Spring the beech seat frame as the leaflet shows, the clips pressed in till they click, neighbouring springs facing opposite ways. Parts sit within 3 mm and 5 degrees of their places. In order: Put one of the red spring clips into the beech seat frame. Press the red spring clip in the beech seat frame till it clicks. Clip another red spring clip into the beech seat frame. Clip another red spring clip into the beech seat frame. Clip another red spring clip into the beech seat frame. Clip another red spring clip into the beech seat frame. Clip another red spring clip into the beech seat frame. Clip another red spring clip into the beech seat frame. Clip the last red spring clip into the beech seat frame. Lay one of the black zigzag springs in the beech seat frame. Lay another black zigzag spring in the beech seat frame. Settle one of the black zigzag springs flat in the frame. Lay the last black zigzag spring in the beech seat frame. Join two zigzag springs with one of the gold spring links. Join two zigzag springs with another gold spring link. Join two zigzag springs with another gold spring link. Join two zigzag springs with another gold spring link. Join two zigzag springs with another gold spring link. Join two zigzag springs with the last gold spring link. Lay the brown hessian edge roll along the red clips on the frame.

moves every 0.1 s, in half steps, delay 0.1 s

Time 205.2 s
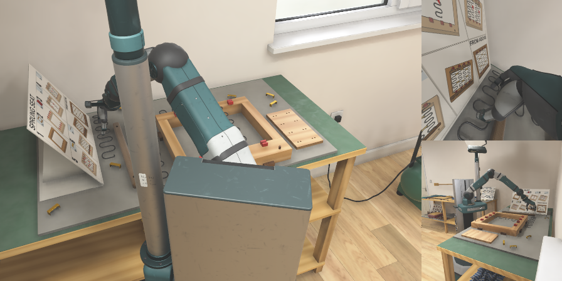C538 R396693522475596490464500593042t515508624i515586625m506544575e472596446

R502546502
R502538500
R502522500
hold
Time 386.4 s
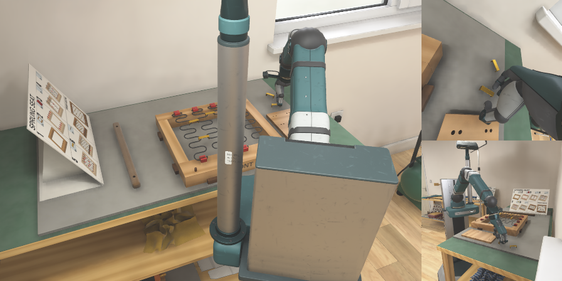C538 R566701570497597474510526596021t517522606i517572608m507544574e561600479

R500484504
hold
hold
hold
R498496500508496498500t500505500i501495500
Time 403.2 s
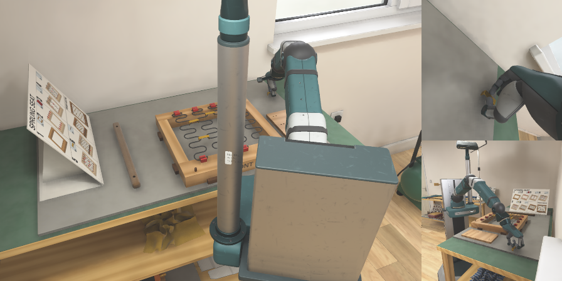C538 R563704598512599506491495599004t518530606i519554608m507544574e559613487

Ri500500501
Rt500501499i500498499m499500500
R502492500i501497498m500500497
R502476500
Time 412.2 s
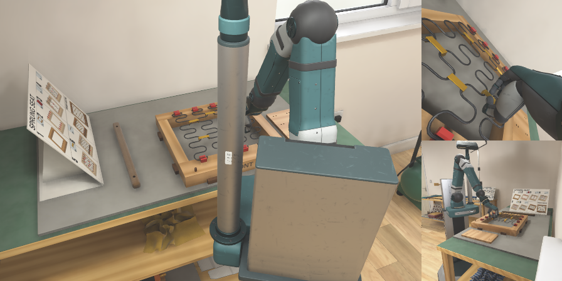C538 R525690512506599508464495593001t518533606i519555608m507544572e549569432

R500478500
R500472502
R500478506
R500488506
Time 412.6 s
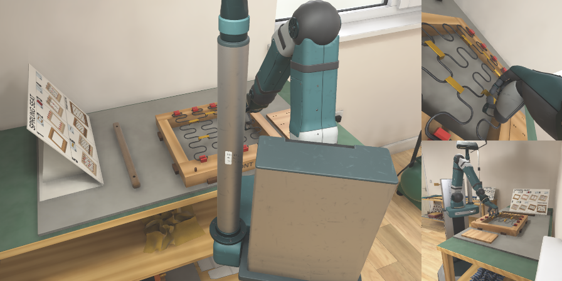C538 R525687512506599508464495593001t518533606i519555608m507544569e550568429

hold
hold
hold
R500500502
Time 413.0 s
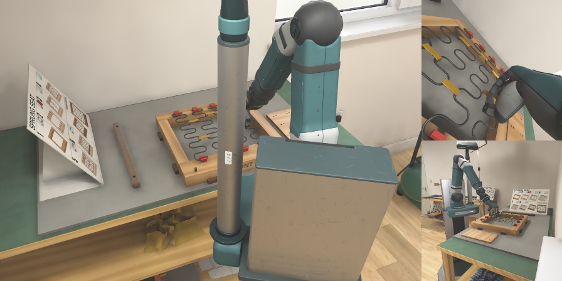C538 R525685513506599508464495593001t518533606i519555608m507544569e550568428

hold
hold
hold
R500500500498498498500
R500502500496498496500
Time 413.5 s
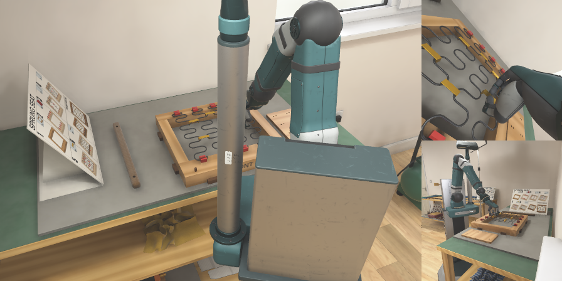C538 R525685513507599508464495593001t518533606i519555608m507544569e550568428

R500502500496498496500
R500502500496498496500
R500502500496498496500
R500502500496498496500
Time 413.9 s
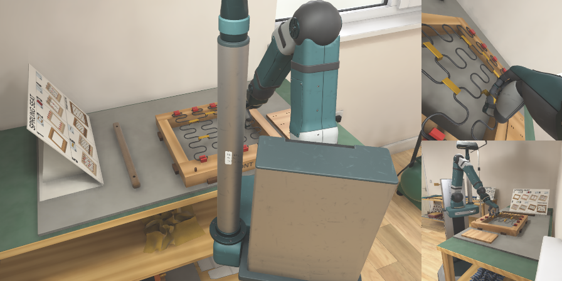C538 R525686513509599505462499593001t518533606i519555608m507544569e550568428

R500502500496498496500
R500502500496498496500
R500502500496498496500
R500504500496498496500
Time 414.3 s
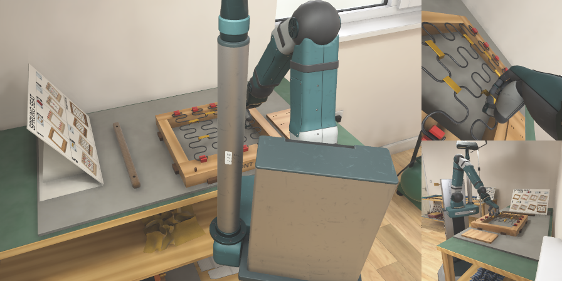C538 R525686513511599502460503592001t518533606i519555608m507544569e549568429

R500508500498498498500
R500514500
R500516500
R500516500
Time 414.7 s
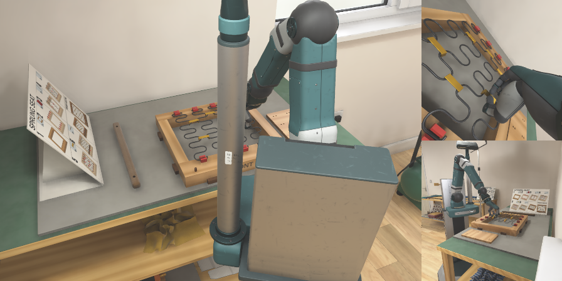C538 R525688513512599501459504591001t518533606i519555608m507544569e549568431

hold
hold
hold
Ri500498499
Rt500501500i500499500
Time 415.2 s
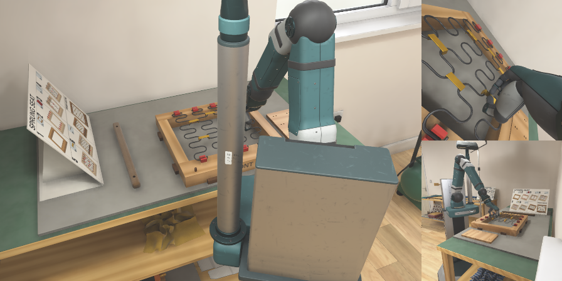C538 R525690513512599501459504591001t518533606i519555608m507544569e548569433

Rt500499500i500501500
Rt500496501i500503500
Rt500495500i499506500
Rt500495501i499509500m500500502
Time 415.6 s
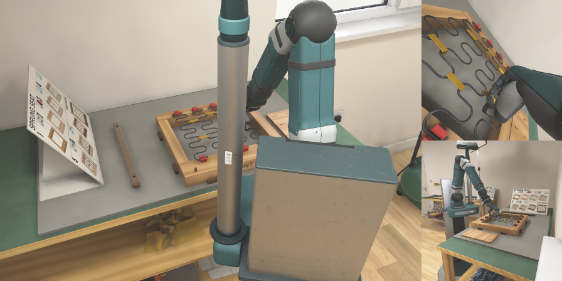C538 R525690513512599501459504591002t518532607i519556608m507544569e548569433

Rt500498500m500499503
Rm500500505
Rt500501499
R500496500
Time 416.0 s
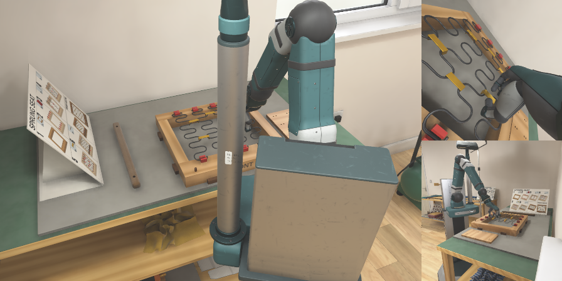C538 R525690513512599501459504591011t518528607i518565608m507543572e548569433

R500488500
R500478500
R502472500
R502468500
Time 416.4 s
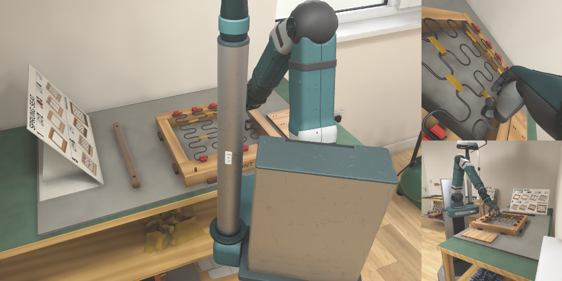C538 R525688513512599501459504591010t518529606i518565608m507543574e549568431

R500470500
R500480500
hold
hold
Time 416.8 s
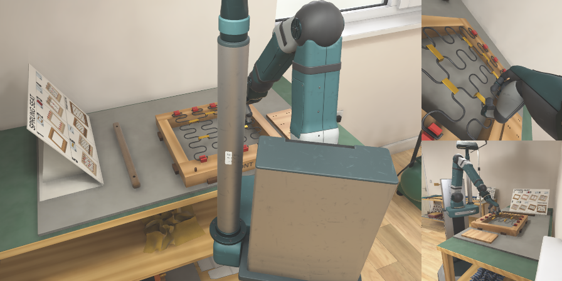C538 R525682513512599501459504591010t518529606i518565608m507543574e550567426

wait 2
Rt504501501i499503502m499500502
Rt525514502i499517509m499499515
Rt542532495i500550506m497528545
Rt544549482i508569491m497581545
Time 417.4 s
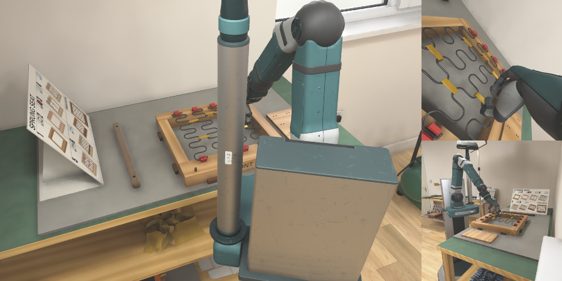C538 R525682513512599501460504591010t524531608i517570611m506543577e550567426

Rt524557470i507555485m499603517
Rt500548470i508528485m501582489
Rt490530479i505509492m501537481
Rt494511491i502500500m500508493
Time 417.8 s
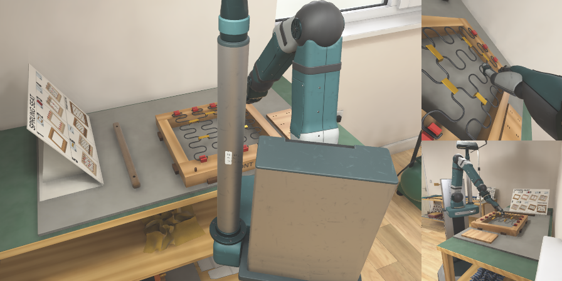C538 R525682513512599501460504591033t569590583i523637604m504638615e550567426

Rt497495504i495479516m499479512
Rt493478512i491446527m500432514
Rt481464513i492420521m501403482
Rt469455503i497432509m502421455
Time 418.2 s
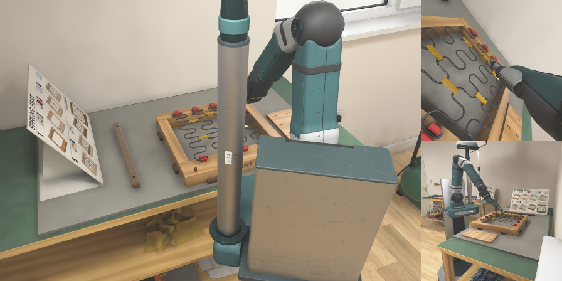C538 R525682513512599501460504591011t558595581i521620617m504623622e550567426

Rt471462497i500460499m502461453
Rt479477495i501482496m501491475
Rt489489495i500493498m501499492
Rt496497498i500495499
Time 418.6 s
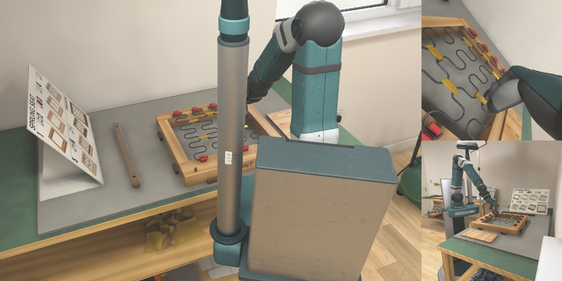C538 R525682513512599501459504591000t527549585i517553626m506544577e550567426

R506500500498504500500t498497498
R516500497496510502500t498498499
R530498495496518506500i500498500
R540496492494524508500
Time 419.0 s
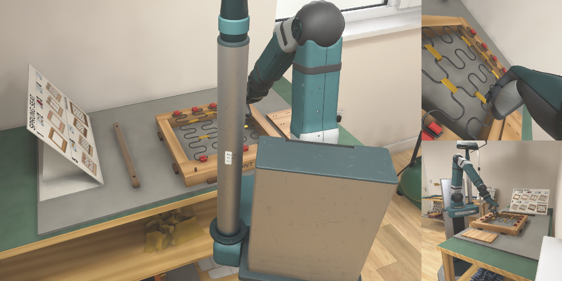C538 R526682513511599499462505592000t522545581i517548625m506544575e550567426

R544496494494526508500
R544498494492526508500
R540500494494524506500
R532498494496518504500
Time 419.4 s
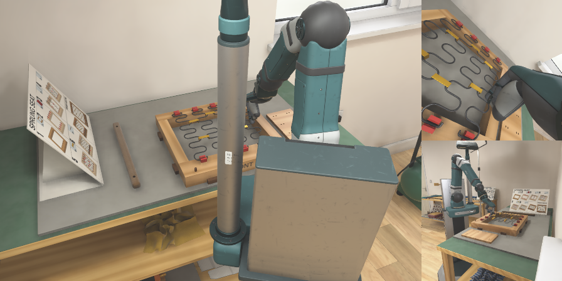C538 R534682511505600494479507597000t521544581i517548624m506544575e552567424

R522498497498512502500
hold
hold
R502500500
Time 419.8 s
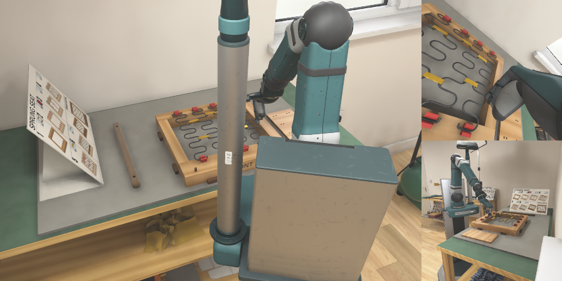C538 R538681510501600491488509599000t521544581i517548624m506544575e553567422

R502500500500500500500
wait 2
R500512500
R500524500
R500530500
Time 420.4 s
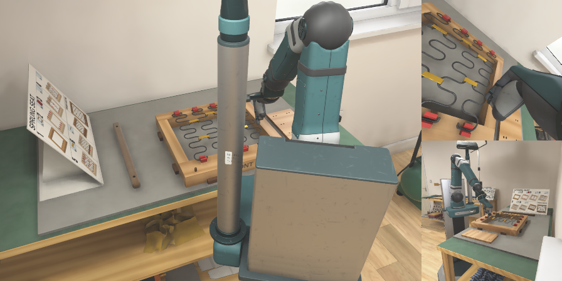C538 R538682510501600491488509599000t521544581i517548624m506544575e553567423

R500528500
R504518502
R506508502500502500500
R508500504
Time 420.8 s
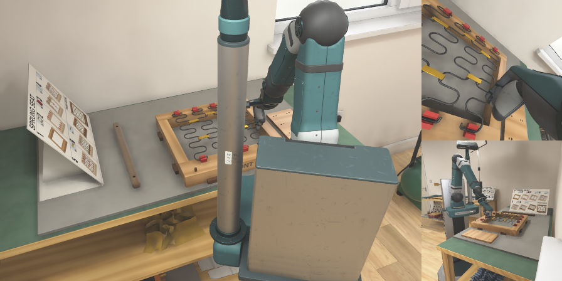C538 R538688510501600491488509599000t521544581i517548624m506544575e552568428

R506498502500502500500
R504500502
Ri500502501
hold
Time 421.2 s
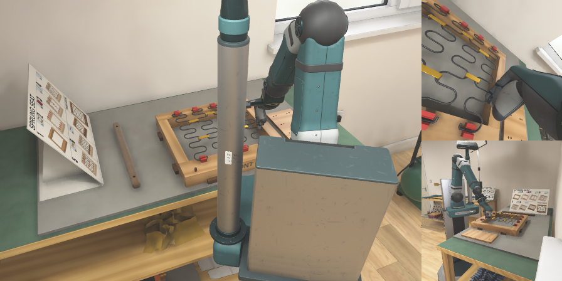C538 R539688511501600491489509599000t521544581i517548624m506544575e552568428

hold
Ri500499500
R500498500
R496498498
R494490498500498500500
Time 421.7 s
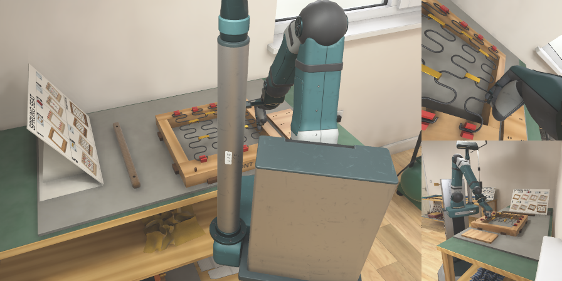C538 R540688511501600491489509599000t521544581i517548625m506544575e552568428

R496476498
R498466498
R498466498
R498474500
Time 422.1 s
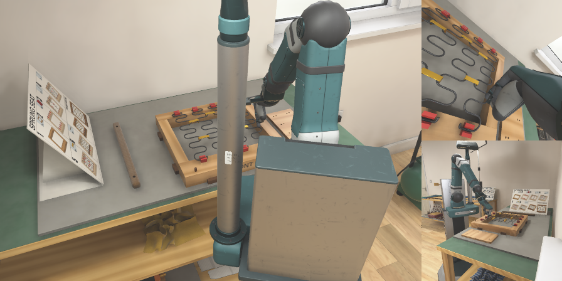C538 R539683510501600491488509599000t521544581i517548624m506544575e553567424

hold
hold
hold
R500500500
hold
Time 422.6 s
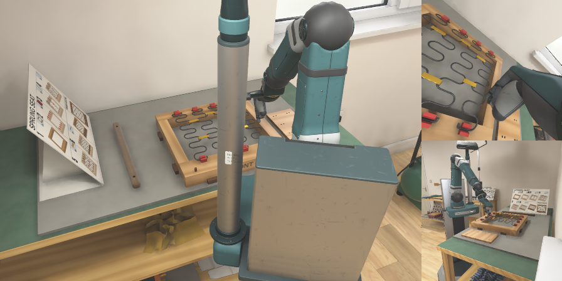C538 R538680510501600491488509599000t521544581i517548624m506544575e553567422

hold
B496500500
B484500500
B467500500
B453500500
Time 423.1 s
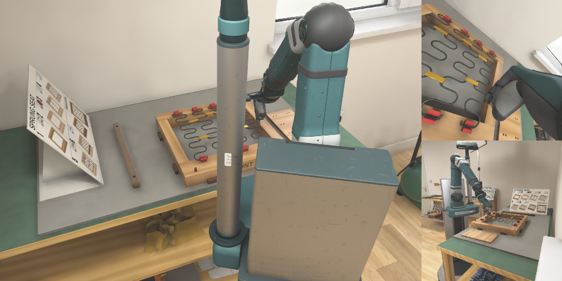C538 R538681507501600491488509599000t521544581i517548624m506544575e553567419

B446500500
B448500500
B457500500
B471500500
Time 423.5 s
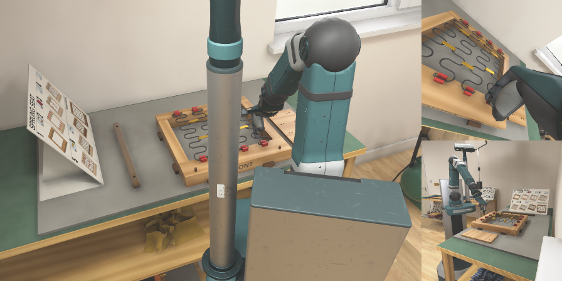C538 R534680486501600491488509599000t521544581i517548624m506544575e549567400

hold
hold
hold
hold
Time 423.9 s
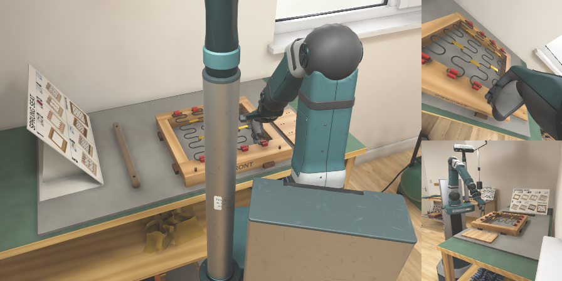C538 R533680481501600491488509599000t521544581i517548624m506544575e547567392

hold
hold
Rt501504502i500503501m499495499
Rt506508506i501506502m499499493
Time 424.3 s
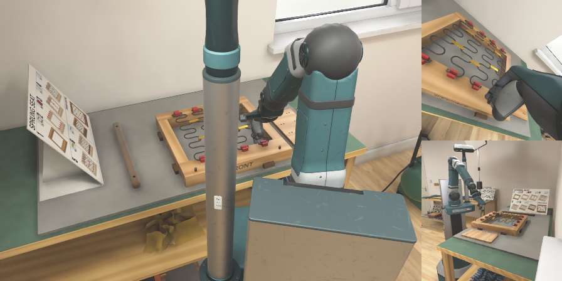C538 R533680481501600491488509599000t521544581i517548624m506544575e547567392

Rt506508506i501506502m499499493
Rt506507506i502506502m500499492
Rt506504507i503506501m500498495
Rt506502508i503505501
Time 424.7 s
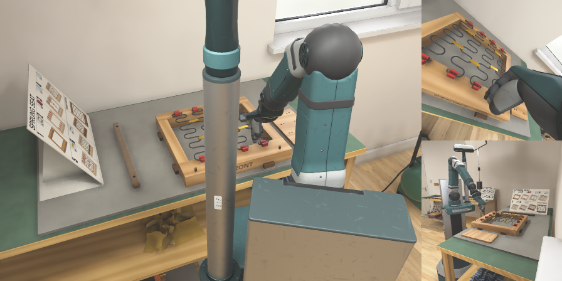C538 R533680481501600491488509599000t527551588i519558628m505541567e547567392

Rt506500508i503503501
Rt507498509i502503501
Rt507496509i501502500
Rt507495508
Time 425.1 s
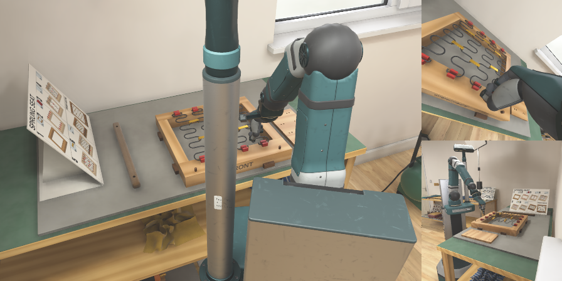C538 R533680481501600491488509599000t535551598i522562628m505540564e547567392

Rt508494508i500501500
Rt508494507i501504501
R496500500t508493507
R474500505496498502500t508493506
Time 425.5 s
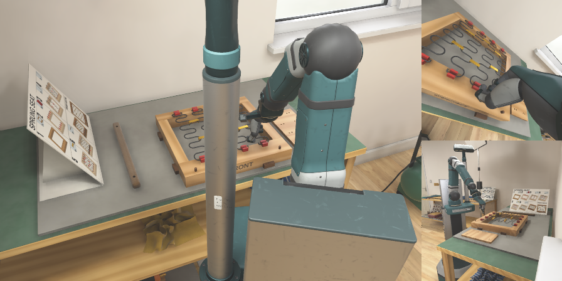C538 R533680481501600491488509599000t544544608i522560628m505540564e547567392

R448500511492494504500t506494505i500501500
R419500516488492505500t504495504i500499500
R395500519486490507500t504496503
R379500522484490507500t504495503i500502500
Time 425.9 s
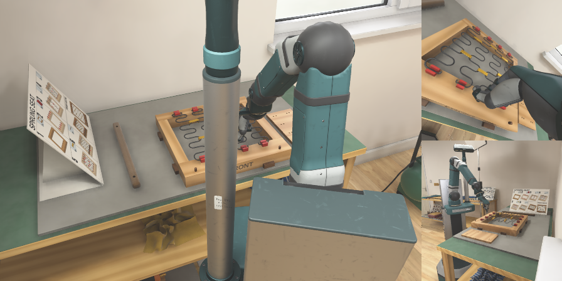C538 R521680483499599485484515598000t551537614i522561628m505540564e546567397

R371500522482492505500t504495503i500501500
R369500521482494503500t505495502
R367500521484496503500t505496501i500504501
R367500521484496503500t505498500i500504501
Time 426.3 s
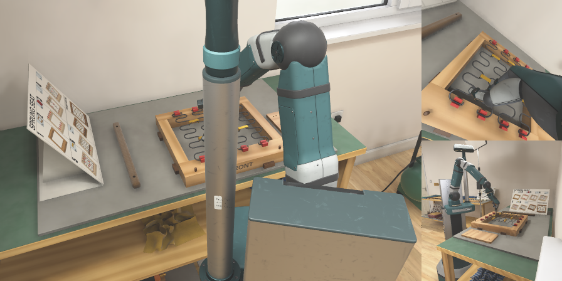C538 R497680488498596473478526594004t557531617i522559628m505540564e538571408

R367502521484498501500t505499499
R369502521484500499500t505500498i500499500
R369502521484502499500t505501498i500499500
R371504520486504497500t505501498
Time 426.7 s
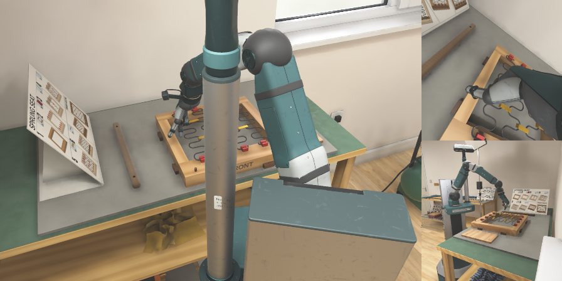C538 R471680492499592462477537590007t563529616i522562628m505540564e525579420

R373512520486504497500
R379530520486506495500t502500499
R385548518488506495500
R399560517490506497500
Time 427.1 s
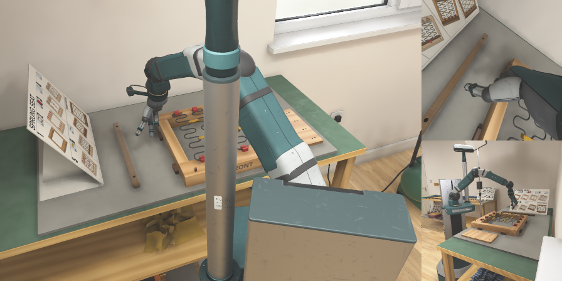C538 R445684496501587452481548586006t567530614i522562628m505540564e509594431

R413562514494506496500
R434550509494504498500
R454536508496502498500
R476518505
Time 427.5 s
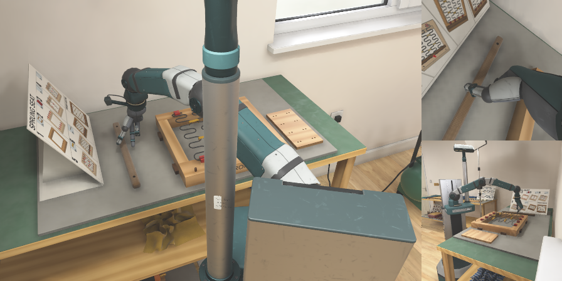C538 R429695499502585447486553584006t567530614i522562628m505540564e496616439

hold
R500498500
hold
hold
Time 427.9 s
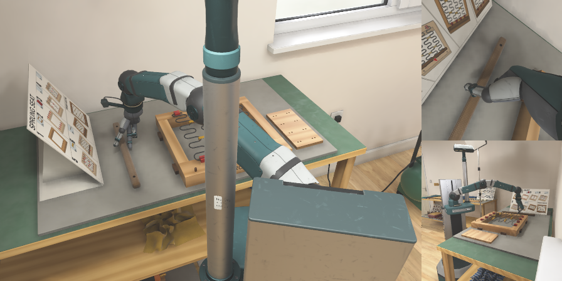C538 R427697499502584446486553583006t567530614i522562628m505540564e494621440

R500518502i500502500
R500536502
R500544502500502500500i500503500
R500538502i501503501
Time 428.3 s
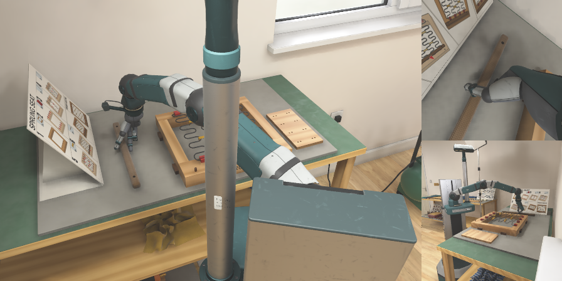C538 R427701500501585447486553584003t567530614i521556627m505540564e493623441

R502534496i501505501
Ri501508502
hold
hold
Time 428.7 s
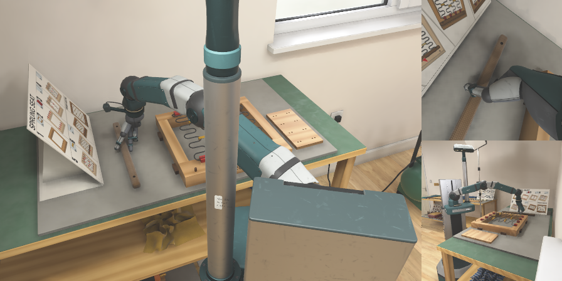C538 R427702501500585448486552584000t567530614i521549625m505540564e493624441

R503504488t500500499
R503486488t501500499i501507502
R502472490
R500466496t501501499
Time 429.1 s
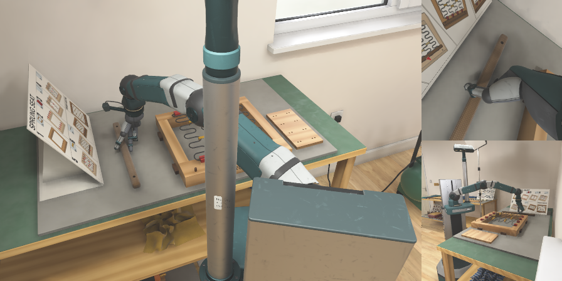C538 R427701500501585447486553584003t568530613i522556627m505540564e494623441

R502476500
hold
Rt500501500
hold
hold
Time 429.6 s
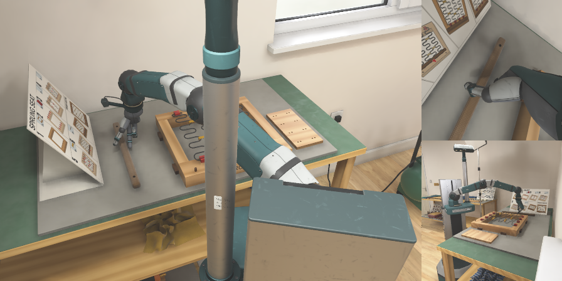C538 R427697499501584446486553584002t568531613i522556627m505540564e494621440

Ri500503501
hold
Ri500503501
Ri500503501
hold
Ri500503501
Ri500503501
hold
Ri500501500
Rt499500500i500502500
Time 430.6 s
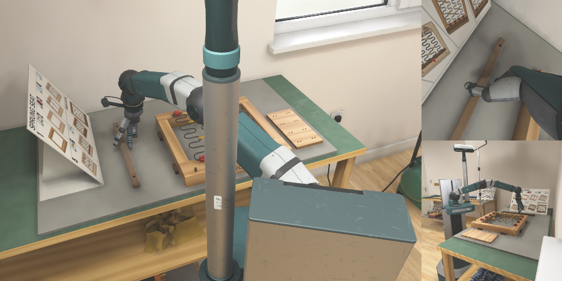C538 R427697500501584446486553584005t568531613i522562628m505540564e494621440

hold
Rt500499500
R500496500t499498501i501503501
R500486500
R500476500
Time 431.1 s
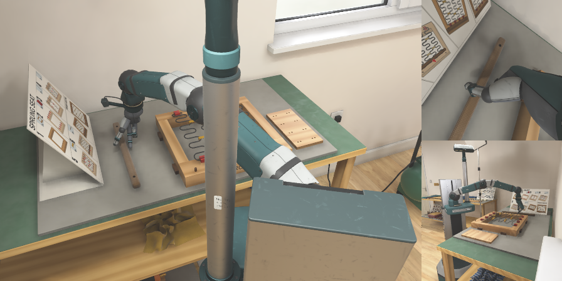C538 R427697500501584446486553584005t568531613i522561628m505540564e494621440

R500480500i500498499
Ri499496499
Ri499495499
Ri499494498
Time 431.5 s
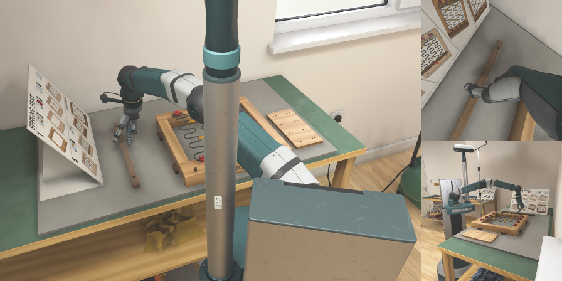C538 R427693500501584447486553584006t567530614i522560628m505540564e494620440

hold
Rt497495503i500505500
Rt485482509i499524503m500501503
Rt465469512i496541501m501502507
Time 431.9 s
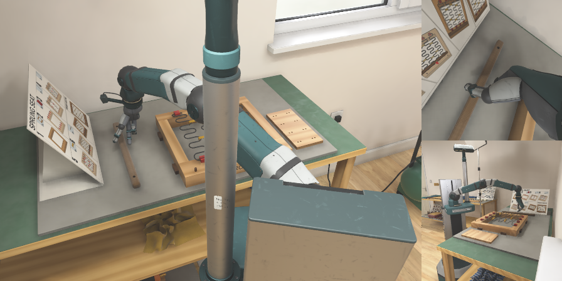C538 R427693500501584446486553584004t566529614i521556626m505540564e494620440

Rt460466507i495542496m501501507
Rt463474501i495529495m501501506
Rm500502504
Rt489494498
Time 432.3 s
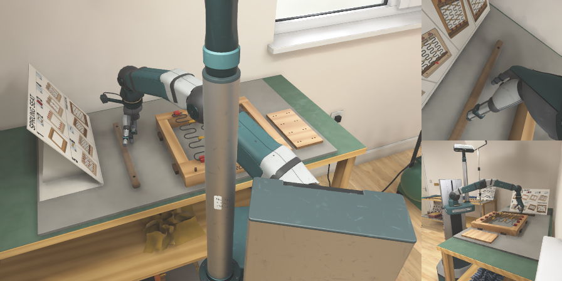C538 R427693500501584446486553584062t526494625i517601625m506541571e494620440

hold
hold
Rt499499500
hold
Rt504504501i503499501m500496499
